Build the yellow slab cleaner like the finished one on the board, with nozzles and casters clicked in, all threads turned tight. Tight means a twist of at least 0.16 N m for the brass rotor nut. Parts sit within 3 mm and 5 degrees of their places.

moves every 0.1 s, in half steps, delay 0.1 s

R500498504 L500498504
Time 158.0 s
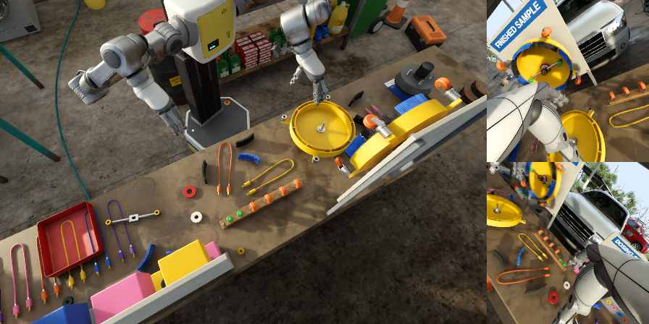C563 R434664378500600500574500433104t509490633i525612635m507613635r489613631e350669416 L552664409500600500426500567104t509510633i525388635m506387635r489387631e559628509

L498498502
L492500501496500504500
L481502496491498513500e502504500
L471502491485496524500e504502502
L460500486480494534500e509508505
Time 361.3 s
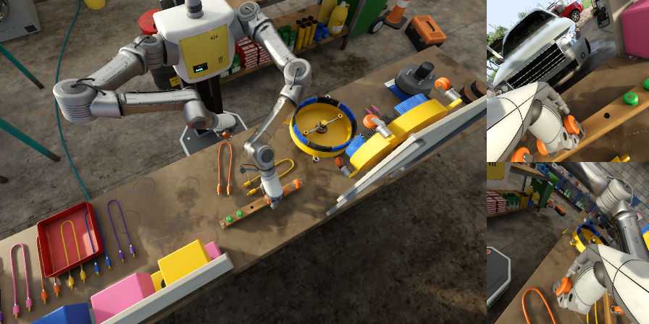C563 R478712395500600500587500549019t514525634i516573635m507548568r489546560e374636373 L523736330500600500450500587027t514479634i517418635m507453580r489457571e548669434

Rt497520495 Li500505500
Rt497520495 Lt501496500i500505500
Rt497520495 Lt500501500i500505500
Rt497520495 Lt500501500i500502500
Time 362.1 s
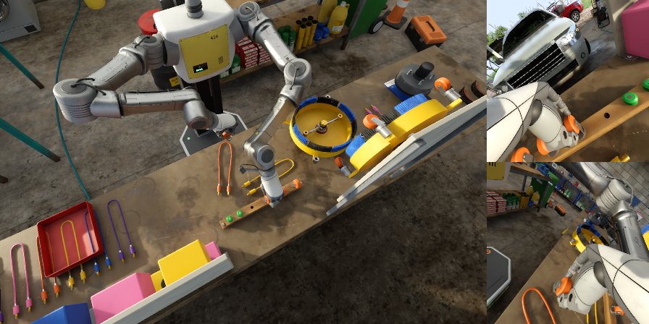C563 R478712395500600500587500549019t514525634i516573635m507548568r489546560e374636373 L523736330500600500450500587019t514475634i516426636m507453579r489457570e548669434

Rt496520495 L500496502t502479495i503520494m500500497r500500497
Rt496520495 L500492502t502480495i503521494m500500497r500500497
Rt496520494 L500486504t502480495m500500497r500500497
Rt496520494 L500482504t501480495m500500497r500499497e496486496
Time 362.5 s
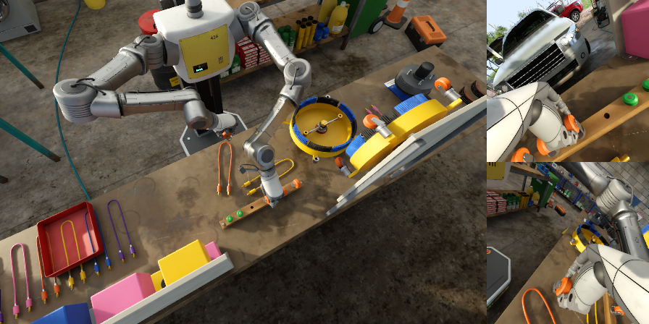C563 R478712395500600500587500549019t514525634i516573635m507548568r489546560e374636373 L523736330500600500450500587018t515473634i517426636m507453575r489457567e548668434

Rt496520495 L500478504t501480495m500500497r500499497
R505494506t496520495 L500472504t501479495m500500497r500499497
R518486514t496520495 L500468504t501479495m500500497
R537482526t496520495 L502462504500504500500t501479494m500499497r500499498
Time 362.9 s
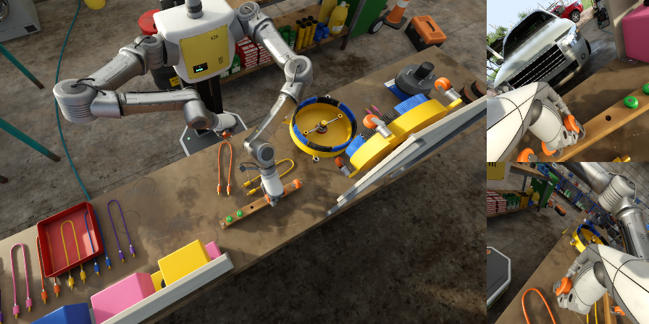C563 R479712395500600500587500549019t514525634i516573635m507548568r489546560e374636373 L523732330500600500450500587018t515473634i517426636m507453571r489455562e548665434

R563488539t496521495 L505454506500514500500t501479494
R582498551t496521495e597494487 L511446511500526500500t501479494r500498499
R597502562498500502500t496521494e618492491 L520434520500538500500t501479494
R604500565t496521494e625494498 L536426532500546500500t501480494
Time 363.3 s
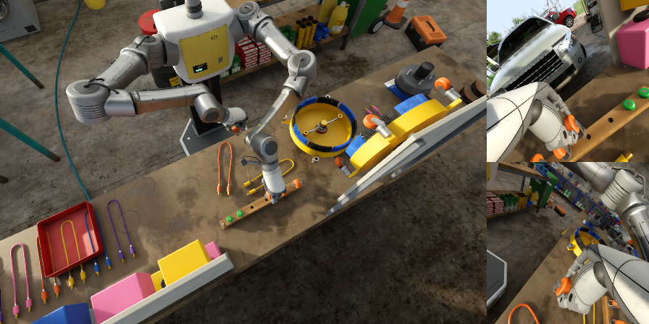C563 R491710402500600500587500549019t514525634i516573635m507548568r489546560e388634371 L524723331500600500459500591018t515473634i517426636m507452568r489454560e552660436

R604496567t496520494e623498507 L554430550500554502500t501480494
R598496564500498498500t496520495i503480494e614500514 L570442565500560502500t501479494
R587496555t496520495 L581458574500562502500t501479495
R569500545t496520495 L583472577502562502500t501479495
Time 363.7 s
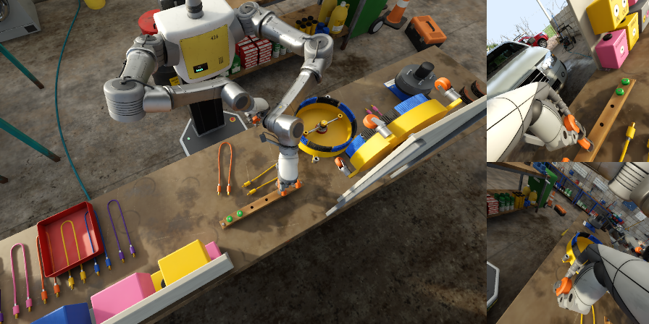C563 R513710414498600500587502549019t514525634i517573635m507548568r489546560e414632372 L535709340500600500497500600019t515473634i517426636m507452568r489453560e567651449

R548510531500500500500t496521494 L583482575502562500500t501479495
R528514519t496521494 L583488575502560500500t501479494
R511510509t496521494 L583494577502560502500t501479494
Rt496520495 L581500576502562502500t501479494e524526534
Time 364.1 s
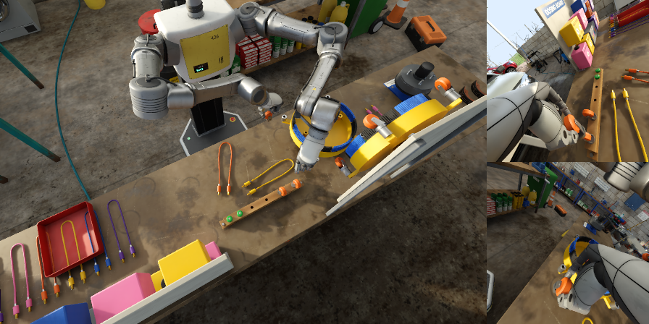C563 R525712421497600500587502550019t514525634i517573635m507548568r489546560e427634374 L553705356500600500541500591019t515473634i517426636m507452568r489453560e580652465

R496498502500500498500t496520495 L576504570502558502500t501480494
Rt496520495 L567510563502552500500t501480494
Rt496520494 L554522552502544500500t501480494
Rt496521494 L536528538502536502500t501479495
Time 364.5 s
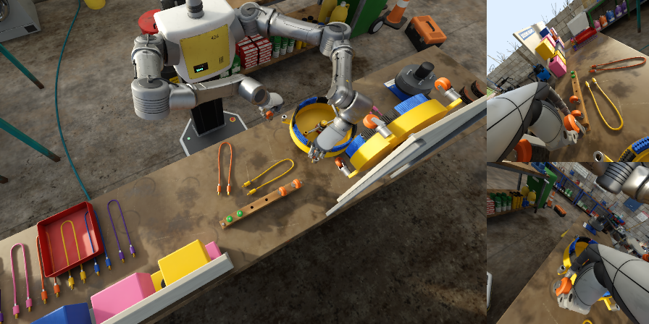C563 R525712422498600500587502550019t514525634i517573635m507548568r489546560e428634374 L570706370500600499575500567019t515473634i517426636m507452568r489453560e585657472

Rt496521494 L518530520502526502500t501479495
Rt496520495 L505526510502518500500t501480495
Rt496520495 L498514504t501479494
Rt496520495 Lt501479494
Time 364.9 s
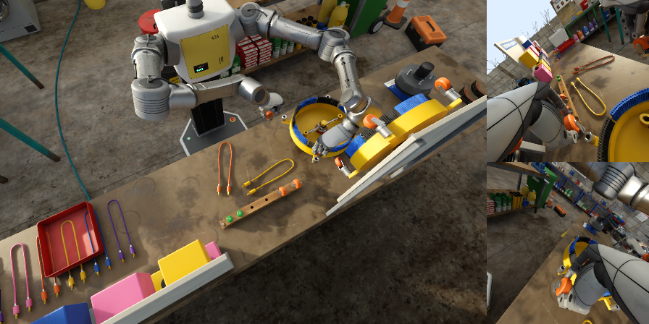C563 R525712422498600500587502550019t514525634i517573635m507548568r489546560e428634374 L576712375499600499587501550019t515473634i517426636m507452568r489453560e585662471

R496498502t496520495 Lt501479494
Rt496521494 Lt501480495
Rt496521494 Lt501480495
Rt496521494 Lt501480495
R494500499t496520495 L494496501t501479494
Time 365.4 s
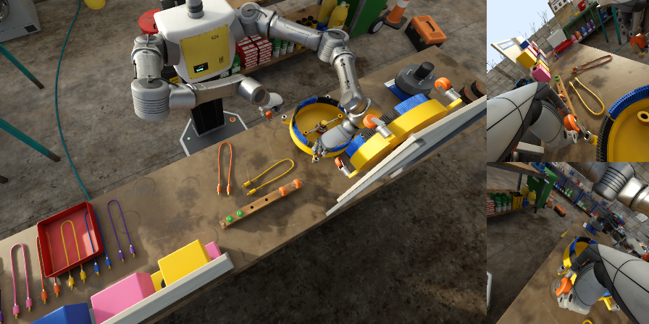C563 R525712422498600500587502550019t514525634i517573635m507548568r489546560e428634374 L576712375499600500587501549019t515473634i517426636m507452568r489453560e585663470

Rt496520495 L494496501t501479494
Rt496520495 Lt501479494
R496498500t496521495 L496498500t501480495
Rt496521494 Lt501480495
Rt496521494 Lt501480495
Rt495521494 L496500502500502500500t502469489i504530488m500500501
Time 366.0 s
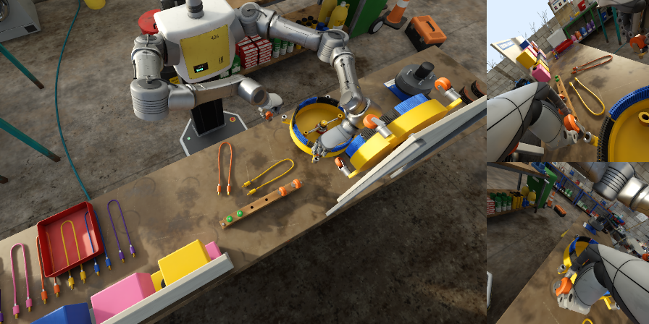C563 R525713421498600500587502550019t514525634i517573635m507548568r489546560e427635374 L575712375499600500587501549019t515473634i517426636m507452568r489453560e585663470

Rt495520495 L498506502500504500500t504460483i506539482
Rt495520495 L498512502500504500500t504459483i507540482
Rt495520494 L498514500t504458482i508540481m500500499
Rt495521494 L498512500t504459483
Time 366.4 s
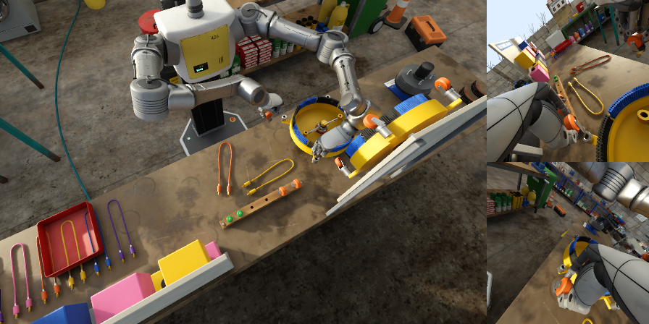C563 R524713421498600500587502550019t514525634i517573635m507548568r489546560e427635374 L575714375499600500588501547017t515472634i517426635m507452569r489453560e584664469

Rt495521494 L498510502t504459483
Rt495520495 L496508502t504459482
Rt495520495 L496506502t504459482e495500490
Rt495520495e504498502 L496504500t504459482
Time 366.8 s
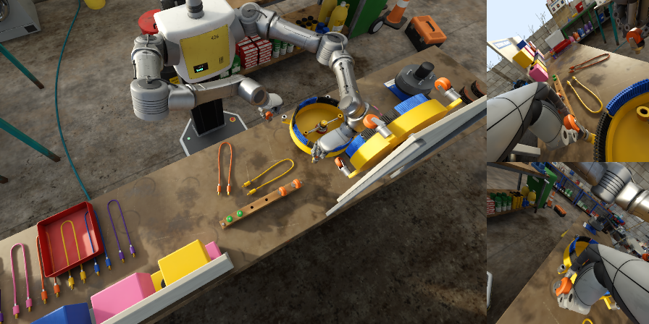C563 R525713421498600500587502550019t514525634i517573635m507548568r489546560e427635374 L576717375499600500588501547017t515473634i516426635m507452567r489453560e584665469

Rt495521494 L496504500t504459482i508541481
Rt495521494 L496508502t504459483
Rt495521494 L496514502t504459483
Rt495521494 L498514500t503459483
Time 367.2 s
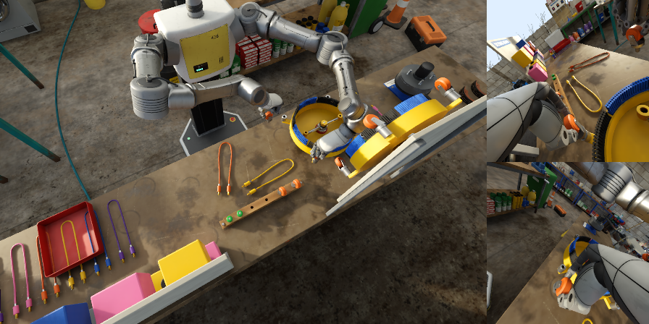C563 R524713421498600500587502550019t514525634i517573635m507548568r489546560e427634374 L575719375499600500588501547017t515472634i516426635m507452567r489453560e584665469

Rt495520495 L496516500t503459482
Rt495520495 L496516502t503459483
Rt495520494 L496518502t503459482
Rt495521494 L496526500t503459482
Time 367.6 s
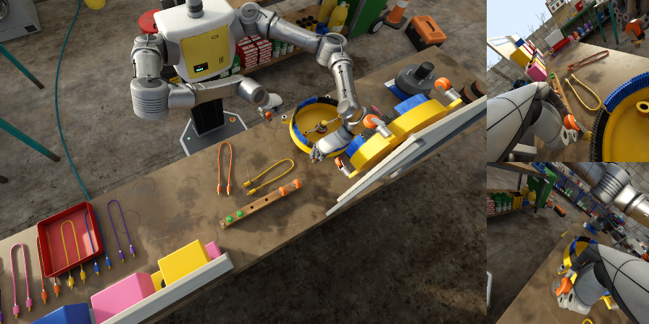C563 R524712421498600500587502550019t514525634i517573635m507548568r489546560e427634374 L576722375499600500588501547017t515472634i516426635m507452567r489453560e584667469

Rt495521494 L498534500t503459482
Rt495520495 L498536500t505458483i508540482
Rt495520495 Lt505458483
Rt495520495 Lt505458482
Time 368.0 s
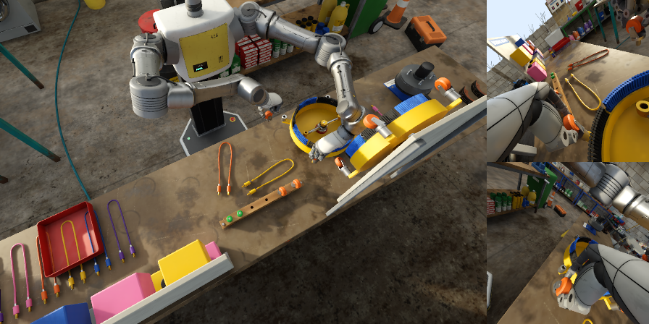C563 R524712422498600499587502550019t514525634i517573635m507548568r489546560e428634374 L575723375500600499588501547018t515473634i516427635m507452567r489453560e584668469

Rt495521494 Lt505458482
Rt495521494 L498534500t505458483
R508494503t495521494 L498524500t502477494i503521494
R521486510t495521494 L498508500t500499500i500500501
R541484522t495521495 L498500500t500501500i500499500
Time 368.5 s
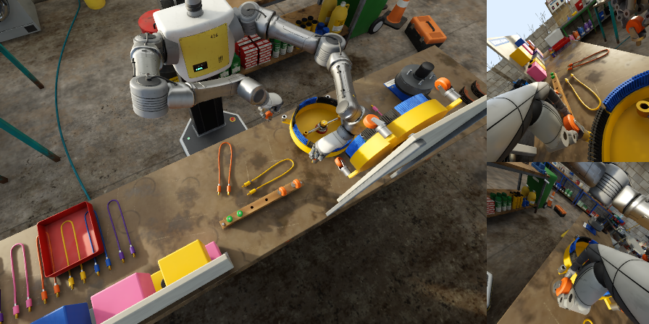C563 R525712422498600500587502550019t514525634i517573635m507548568r489546560e428634374 L575723375500600499588501547018t515474634i516427635m507452567r489453560e584668469

R560492536t495520495 L498500502i500499500
R569496545t495520495 L498498502i500499500
R561496544t495521494e568504533 Lt500499500i500499500
R544498531t495521494 L496494502t499503500i500496500m500500501
